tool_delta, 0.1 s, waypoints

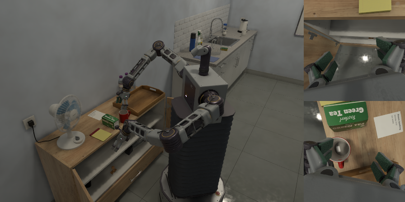R -266 1010 1601, -31 94 -15, -46 -1 89, 110. L -252 1090 1206, -48 87 14, 27 -1 96, 112. Camera 1940, 0 51 86, 100 0 0

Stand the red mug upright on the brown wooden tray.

R480471492500500500498 L500500500500500501500
